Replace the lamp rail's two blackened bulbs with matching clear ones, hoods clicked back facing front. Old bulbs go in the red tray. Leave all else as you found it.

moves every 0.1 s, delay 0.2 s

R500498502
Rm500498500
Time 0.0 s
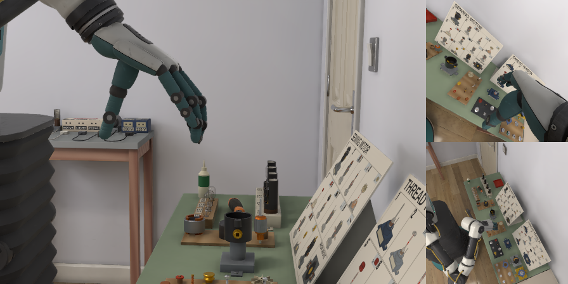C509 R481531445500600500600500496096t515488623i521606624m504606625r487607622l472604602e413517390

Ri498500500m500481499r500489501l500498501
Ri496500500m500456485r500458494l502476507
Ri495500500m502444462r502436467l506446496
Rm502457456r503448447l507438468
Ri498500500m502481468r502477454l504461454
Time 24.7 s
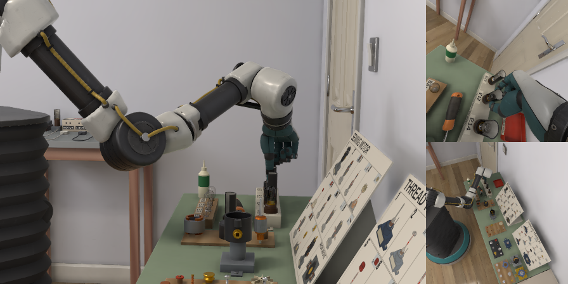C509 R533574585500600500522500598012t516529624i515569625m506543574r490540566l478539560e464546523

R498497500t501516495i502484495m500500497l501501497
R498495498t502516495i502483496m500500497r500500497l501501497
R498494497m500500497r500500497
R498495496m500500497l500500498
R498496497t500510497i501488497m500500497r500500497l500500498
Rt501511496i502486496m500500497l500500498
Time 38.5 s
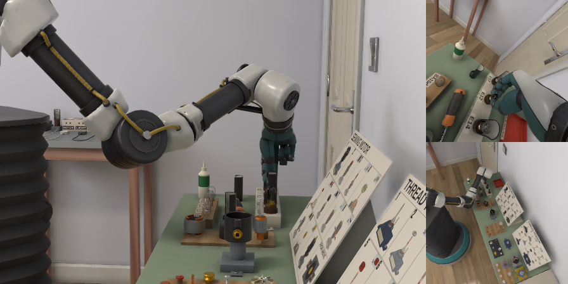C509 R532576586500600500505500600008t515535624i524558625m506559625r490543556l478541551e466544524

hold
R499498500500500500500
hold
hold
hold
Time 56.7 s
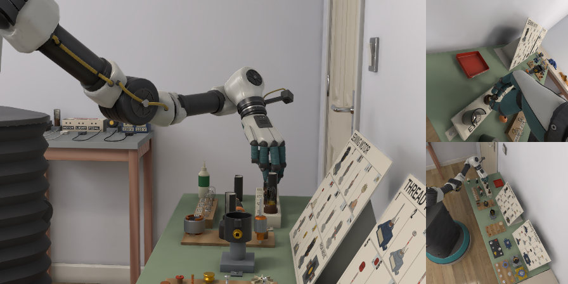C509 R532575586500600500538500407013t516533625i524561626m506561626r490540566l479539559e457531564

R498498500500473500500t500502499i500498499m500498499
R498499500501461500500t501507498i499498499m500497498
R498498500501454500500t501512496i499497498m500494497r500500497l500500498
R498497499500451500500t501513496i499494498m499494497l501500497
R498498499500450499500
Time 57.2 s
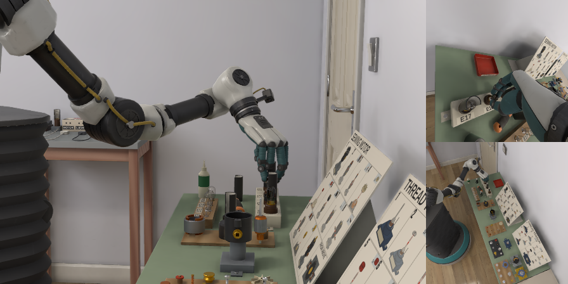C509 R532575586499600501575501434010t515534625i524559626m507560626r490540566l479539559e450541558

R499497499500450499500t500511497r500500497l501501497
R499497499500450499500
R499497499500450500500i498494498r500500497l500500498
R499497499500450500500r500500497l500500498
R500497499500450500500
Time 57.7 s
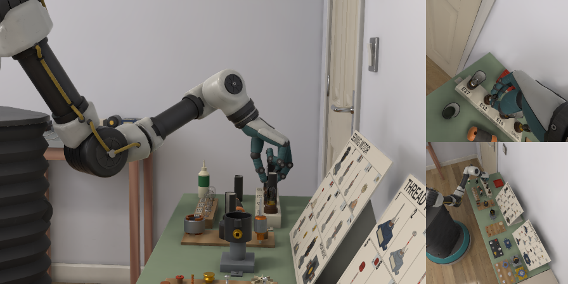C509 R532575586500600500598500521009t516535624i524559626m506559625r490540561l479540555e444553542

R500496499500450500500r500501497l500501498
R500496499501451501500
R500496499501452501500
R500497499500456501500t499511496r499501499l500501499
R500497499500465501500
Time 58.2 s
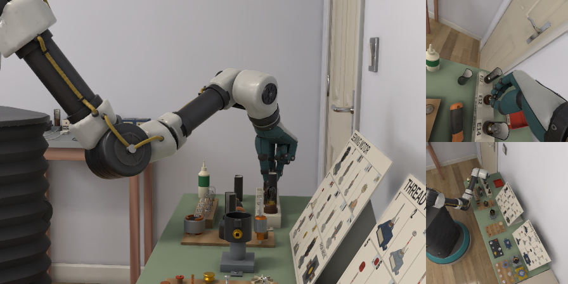C509 R532574586500600500542500591009t516535624i524559626m506559625r491541557l479540552e457551525

R500497500501479500500
Rr500501499l500501499
Rt499509497i499495498m501495498
Rt499507498m501496499
R499497499i499496499
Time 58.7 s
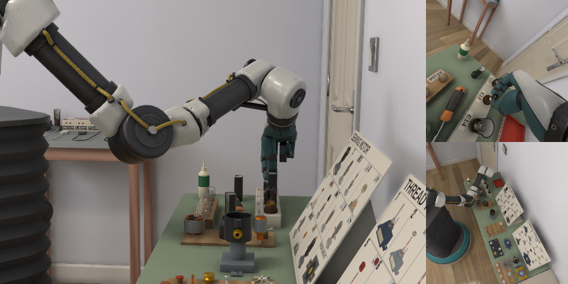C509 R533574586500600500500500600009t515535624i524558625m506559625r490542556l478542551e467543525

R499492499499503500500
R499487500500506500500t501508498
R498488501500513500500
R499491500500519500500
R499493500500522500500
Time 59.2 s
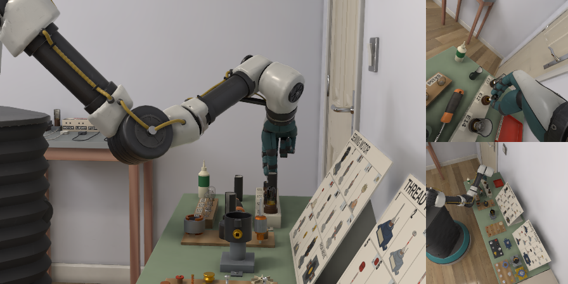C509 R533571586500600500507500600010t514535624i523558626m507560626r490542556l478542551e467543524

R501494499500523499500
R509495498498519496500t502509498m499494498
R519497495496514493500
R532498493495513490500
R542499490493513487500t501509497
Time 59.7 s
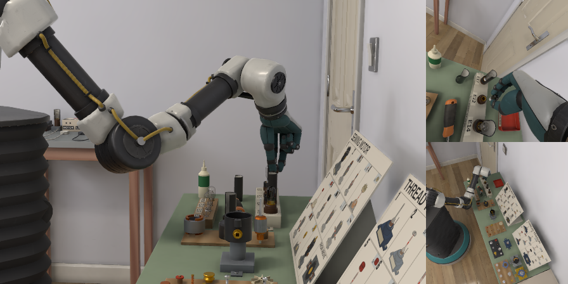C509 R536569585504600498544500590009t514535624i523558626m506560626r490542556l478542551e462548525

R545498489491512486500t501510496i499495498m500494497
R543500490490511486500t501512496r500501500
R535506493492509489500
R526513494493507491500
R515517496496505494500t501511497
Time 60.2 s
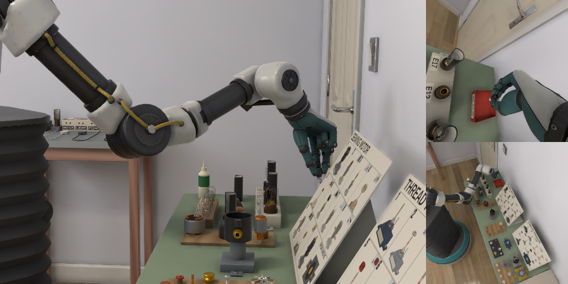C509 R559569579523596481563500578009t515535624i523558625m506559626r490543556l478542551e465543533

R505517499
R500510499499500499500t501509497
R499503499t500508498i500496499m500496498
hold
hold
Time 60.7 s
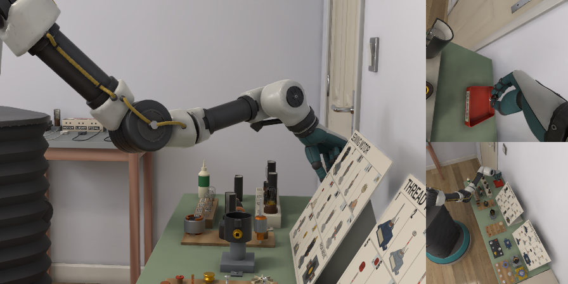C509 R565577577527593475567500574009t515535624i523558625m506559625r490543556l478542551e466541537

Rm500495498
hold
hold
R498507500
R498515500
R499516500
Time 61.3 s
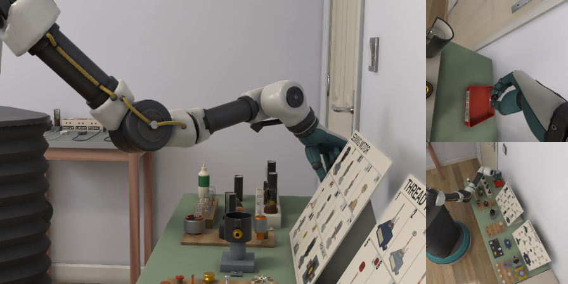C509 R565577577528593475567500574009t514535624i524558625m506560625r490543556l478542551e466541537

R499510500
R499504500
hold
hold
hold
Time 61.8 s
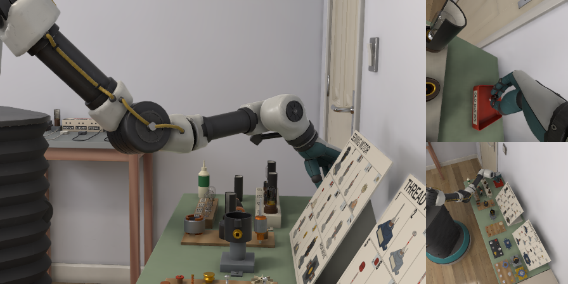C509 R565584577528593475567500574009t514535624i524558625m506560625r490543556l478542551e465542537

Rt501504499i499498499m500498499
R499498500500501500500t500501500i500499500m500499500
Rt500498500i500502500m500502500
R498496500t500496500i500504500m500504500
R498487500t500492500i500509500m500508500r500499502l500499501
R499475500t500494500m500507500r500500504l501497503
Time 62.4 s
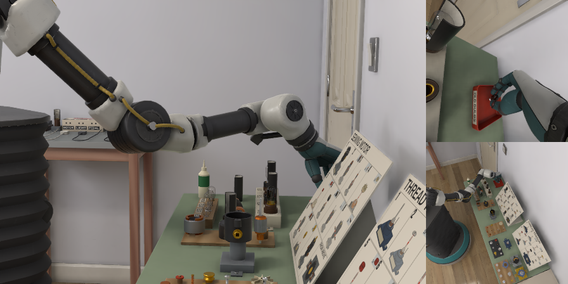C509 R565584577527593475568500574012t514533625i524559626m506561626r490543556l478542551e465541537

R499462500i500505500m500503500r500499505l500498504
R498455499r500497505l501498506
R494458498501501500500t501500500r500497504
R487468495501504501500r500498503l501500504
R477481491502508503500r500500502l500500502
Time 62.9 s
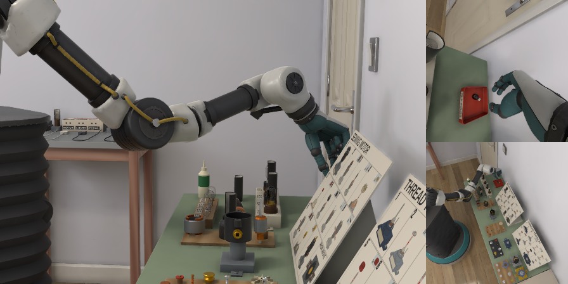C509 R565568577528593475568500574026t514527625i524567625m506567626r490541562l478539556e467540537

R467491488504511504500r500500502l500500502
R456497483506515505500
R449499479506519506500r500500502
R445500478507520505500
R444500478508520505500
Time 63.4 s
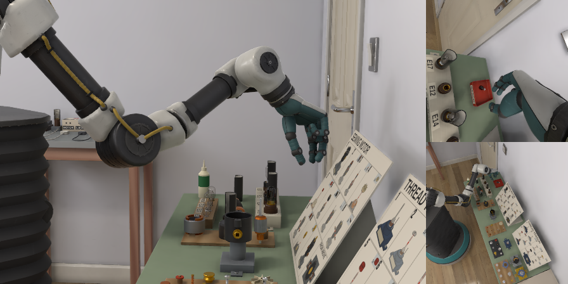C509 R548561570517596478581499559026t515527625i524567625m506567626r490540565l479539560e461547531

R443500477508520505500
R444500477508520504500
R444501477508520503500
R446501479508519503500
R453501482507517502500
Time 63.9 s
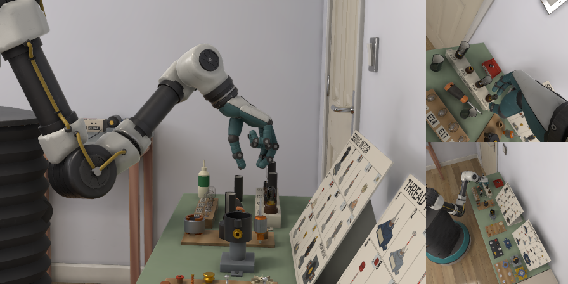C509 R518562559504599489597499525025t515527625i524567625m506567626r490540566l479539560e442559521

R465503486505513501500
R476513491503509501500
R486522495502505501500
R494524498
R498521500
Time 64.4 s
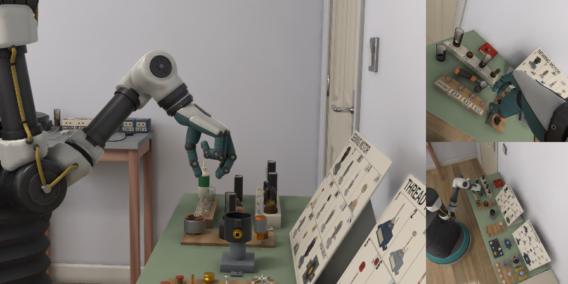C509 R498566551500600500600500500025t515527625i524567625m506567626r490540566l479539560e421565518

R499512501
hold
R499499500
hold
hold
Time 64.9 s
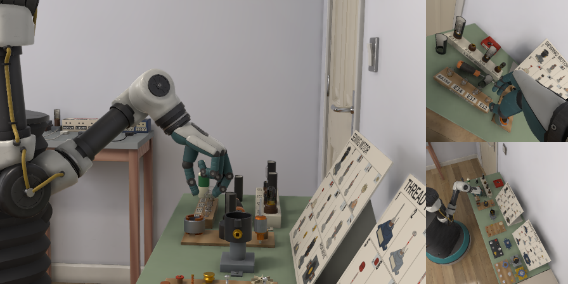C509 R497574551500600500600500500025t515527625i524567625m506567626r490540566l479539560e414565514

hold
hold
R499507500
R499516500
R499520500
R499517500
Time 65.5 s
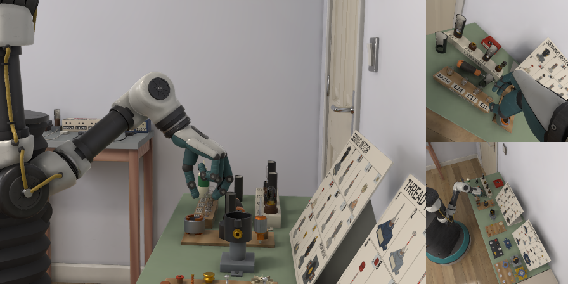C509 R497577551500600500600500500025t515527625i524567625m506567626r490540566l479539560e414565513

R499509500
hold
R499499501
hold
Rt500506500i500495500m500494500
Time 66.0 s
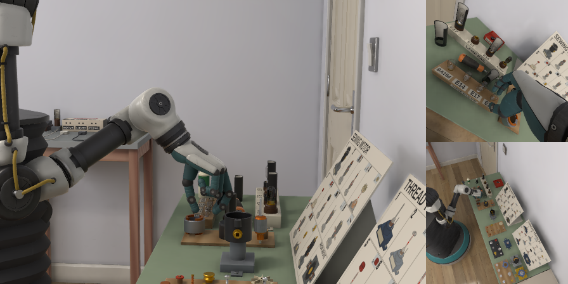C509 R497583551500600500600500500025t515527625i524567625m506567626r490540566l479539560e411565510

R499498500
Rt500506500i500494500m500494500
Rt500505500i500494500m500494500
Rt500505500i500494500m500494500
Rt500501500i500494500m500494500
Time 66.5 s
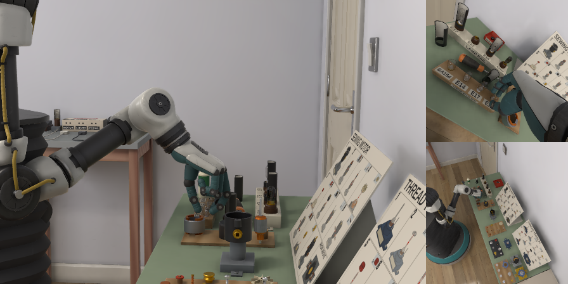C509 R497583551500600500600500500014t515533625i524562626m506561626r490540566l479539560e411565510

Rt500505498i499498499m500498498
Rt501513496i498496498m500496497r500501498l500500498
Rt502520493i498494497m500494496r500500497l501500497
Ri498492497m500492496
R499497500i498490497m499491496r500500497l501501497
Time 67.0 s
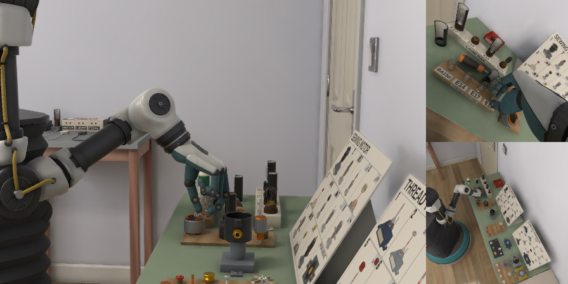C509 R497583551500600500600500500009t515534625i524559626m506558625r490540565l479539559e411565510

R499491500t501517494r500500497
R500483500l500500498
R499474500r500500497l500500498
R499468501
R500464502500498500500r500500497l500501498
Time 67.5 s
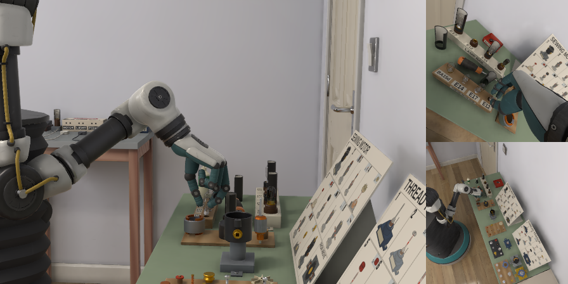C509 R497579551500600500600500500008t515535624i524559626m506557625r490540561l479540555e412565511

R502465504500496500500
R508475509500489500500
R515487516500480500500r499501498l500501498
R521494522500472500500
R525497526500466500500
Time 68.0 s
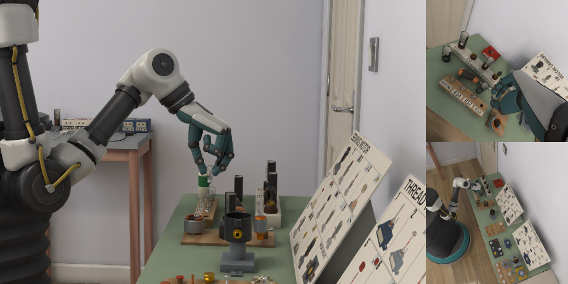C509 R500563554500600500599500512008t515535624i524559626m506557625r491540558l479540553e422565516

R528498529500463500500m500492497r500502499
R528498530501462500500
R528499531501461500500
R528499531501462500500
R529498531501462500500
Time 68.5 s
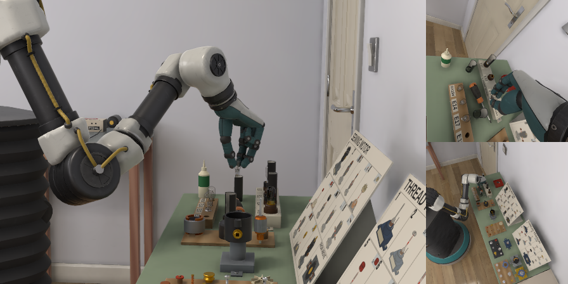C509 R515563568500600499571501570008t515535624i524559626m506557626r490542556l478541551e446558507

R528498529501463500500
R524498525502467499500
R518500521502474499500
R511507513501483500500t500517494m500492496r500501500
R506515507500490500500
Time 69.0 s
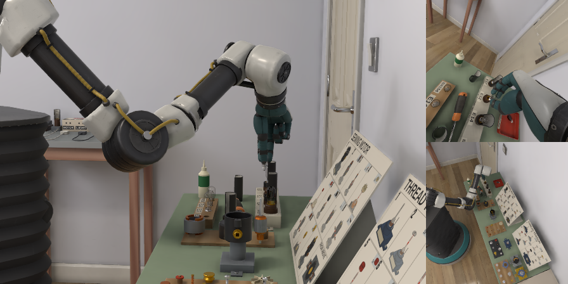C509 R530563583500600500513500599008t515535624i524559626m506557626r490542556l478541551e466545519

R501519503
R499517501
R499510500
R499502500
hold
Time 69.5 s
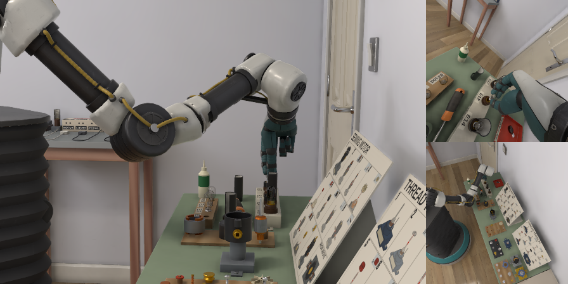C509 R532572586499600500500500600008t515535624i524559626m506558626r490543556l478541551e468542525

hold
R499503500
R499508500
R498507500
hold
hold
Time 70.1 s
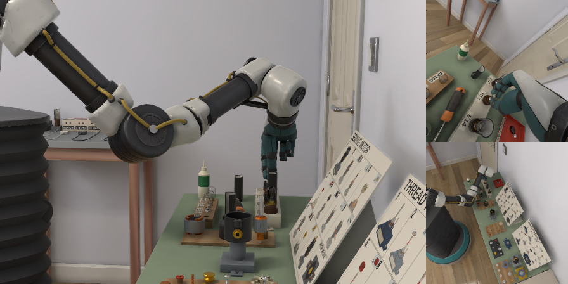C509 R533574586500600500501500600008t515535624i524559626m506558626r490543556l478541551e467543525

hold
R498498500500514500500t501516494
R498499499500530500500t500515495i499491497m500493497
R498499499500540499500t500514496i499492497
R498500500500546499500t501513496m500494497
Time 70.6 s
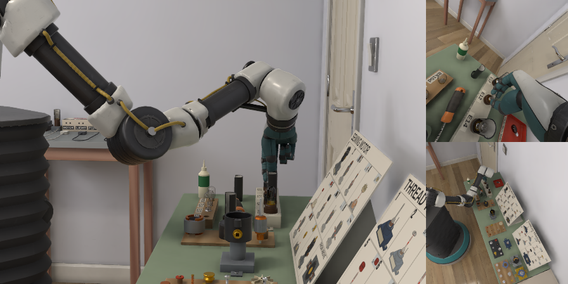C509 R533575586499600500509500600008t515535624i524559626m506558626r490543556l478541551e466545524

R498500500500549500500t501512496i498493497
R498500500499550500500
R498500501499551500500
R498500501499551500500
R498500501499550500500t502512497
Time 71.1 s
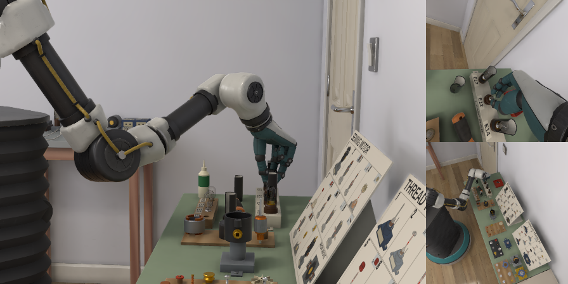C509 R532575586500600501580500560009t514535624i524559625m507558626r490543556l478541551e450554531

R498500501499549500500
R499500501499550500500
R499500501499550500500
R499499501499550500500
R499499501499548500500
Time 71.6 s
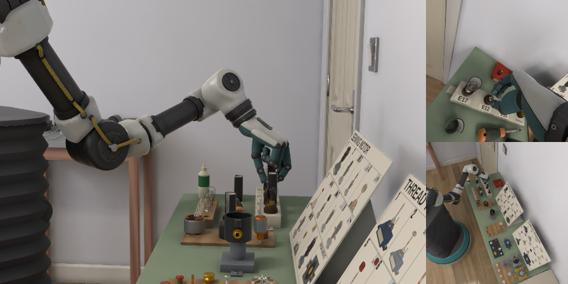C509 R532575586500600501596501471009t514535625i524558625m507558625r490543556l478541551e445550550

R499499501499544500500
R499499501499536500500
R499499500500522500500
Rt503512496i499494498
hold
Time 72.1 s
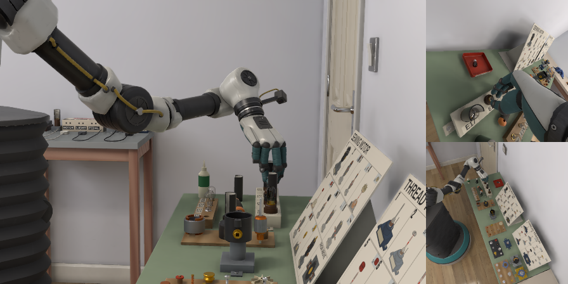C509 R532576586501600500543500410009t514535625i524558625m507558625r490543556l478541551e456533563

hold
Rt502506498i499497499m500497499
R499499500500499501500t499500500i499500500m500499500
Rt500498500i500502500m500502500
R499499501500497500500t500496500i500504500m500504500
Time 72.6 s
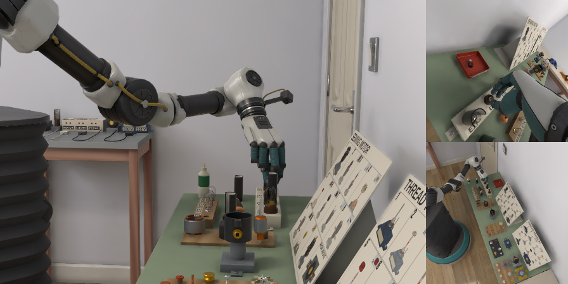C509 R532576586501600500537500407009t514535624i524559625m507558625r490543556l478541551e457531563

R499499500500485500500t500494500i500506500m500507500r500499502l500499501
R498498500500472500500t501495500i500506500m500506500r500500504l501497503
R498498499500461500500t501498500i500502500r500499504l500498505
R498498499500454500500m500501500r500497504
R498498498500451500500m500499500r500497504l500500503
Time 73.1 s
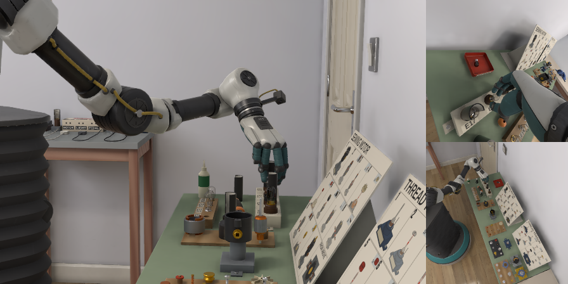C509 R532576587500600500557500418021t514529625i524565625m507565625r490542558l478540552e453537560

R498498499500450499500r500499504
R499498499500451499500r500501504l501500502
R499499499500451500500r500500502
R499498499500450500500r500500502l501500502
R499498500500450500500l500500502
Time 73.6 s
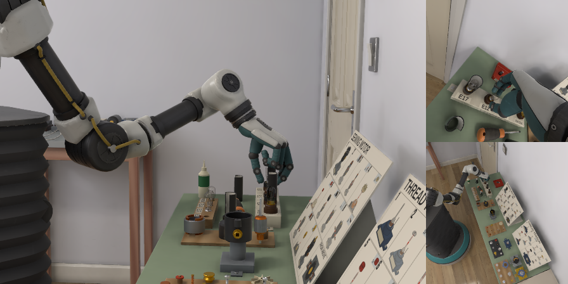C509 R532576586500600500600500493021t515528624i524565625m506565625r490540564l478539557e444552546

R499498500500451500500
R499498499500451500500
R500498499501450501500
R500498499501451501500
R500498499500456501500
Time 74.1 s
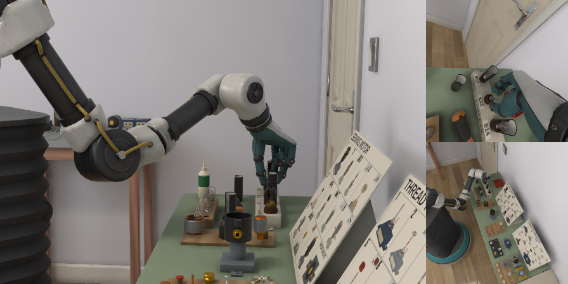C509 R532576586501600499565500576021t515528624i524565625m506565625r490540566l479539559e453553528

R500498500500464501500
R499497500501479500500
hold
hold
hold
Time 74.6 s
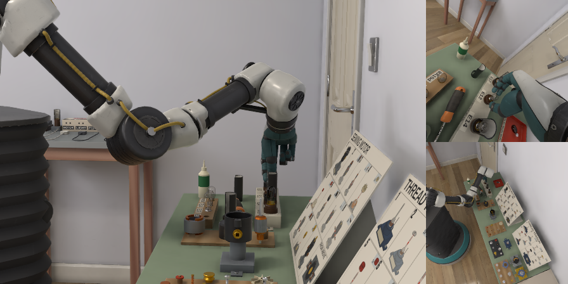C509 R533576586500600500501500600021t515529624i524565625m506565625r490540566l479539560e467544525

Rt500505500i500495500m500495500
hold
R499499500499501500500t500505500i500495500m500495500
R499499500499504500500t500505500i500495500m500494500
R499498500500515500500t500505500i500499500m500500499
